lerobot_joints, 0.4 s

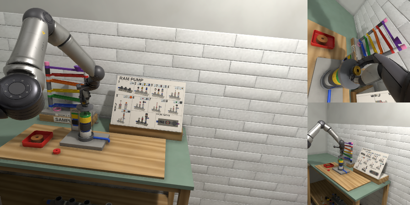R joints 136 4 -45 106 -92 54 61, 470 -355 231, 1 1 -100, 94 33 1, 23, tips 13 22 104, 20 58 105, 5 58 105, -8 36 47. Torso joints 800. Base. Camera -521 -266 611, 85 -40 -34, -40 -91 9
{"j1.pos": 135.8, "j2.pos": 4.3, "j3.pos": -44.6, "j4.pos": 105.5, "j5.pos": -91.7, "j6.pos": 54.4, "j7.pos": 60.6, "grip.pos": 29, "thumb_x.pos": 13.0, "thumb_y.pos": 22.1, "thumb_z.pos": 104.3, "index_x.pos": 20.0, "index_y.pos": 58.1, "index_z.pos": 105.3, "middle_x.pos": 5.3, "middle_y.pos": 58.1, "middle_z.pos": 105.3, "ring_x.pos": -8.2, "ring_y.pos": 35.8, "ring_z.pos": 46.7, "t1.pos": 800.3, "forward.pos": 0.0, "left.pos": 0.0, "turn_left.pos": 0.0}

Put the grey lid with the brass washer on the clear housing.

{"j1.pos": 134.5, "j2.pos": 5.3, "j3.pos": -43.6, "j4.pos": 105.5, "j5.pos": -90.1, "j6.pos": 53.5, "j7.pos": 58.7, "grip.pos": 11, "thumb_x.pos": 13.7, "thumb_y.pos": 31.2, "thumb_z.pos": 102.2, "index_x.pos": 19.7, "index_y.pos": 53.0, "index_z.pos": 104.3, "middle_x.pos": 5.3, "middle_y.pos": 53.0, "middle_z.pos": 103.8, "ring_x.pos": -8.2, "ring_y.pos": 35.3, "ring_z.pos": 47.1, "t1.pos": 800.4, "forward.pos": 0.0, "left.pos": 0.0, "turn_left.pos": 0.0}
